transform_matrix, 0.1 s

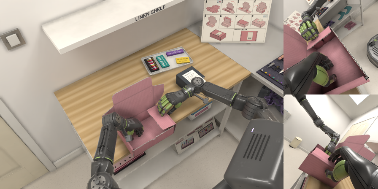R 541 -114 851, 4 68 -73, 4 73 69, 33, tips 15 25 124, 21 72 125, 4 74 125, -12 68 121, -28 70 110. L 552 66 798, -2 6 -100, -2 100 6, 24, tips 15 -28 124, 21 -67 125, 3 -66 125, -12 -67 122, -27 -69 109. Base. Camera 3 340 1846, 55 -33 -77, -57 -82 -6
right matrix: -0.999 0.037 0.037 0.541 0.052 0.727 0.684 -0.114 -0.001 0.685 -0.728 0.851; gripper: 0.033; thumb: 0.015 0.025 0.124; index: 0.021 0.072 0.125; middle: 0.004 0.074 0.125; ring: -0.012 0.068 0.121; little: -0.028 0.070 0.110
left matrix: -1.000 -0.017 -0.018 0.552 -0.018 0.998 0.062 0.066 0.017 0.062 -0.998 0.798; gripper: 0.024; thumb: 0.015 -0.028 0.124; index: 0.021 -0.067 0.125; middle: 0.003 -0.066 0.125; ring: -0.012 -0.067 0.122; little: -0.027 -0.069 0.109
base: 0.000 0.000 0.000

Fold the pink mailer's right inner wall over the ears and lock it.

right matrix: -0.998 0.041 0.037 0.542 0.055 0.734 0.677 -0.117 0.001 0.678 -0.735 0.848; gripper: 0.030; index: 0.021 0.069 0.125; ring: -0.012 0.069 0.122; little: -0.028 0.071 0.110
left matrix: -1.000 -0.017 -0.021 0.551 -0.018 0.996 0.088 0.070 0.020 0.089 -0.996 0.784; gripper: 0.029; index: 0.022 -0.076 0.127; middle: 0.004 -0.067 0.127
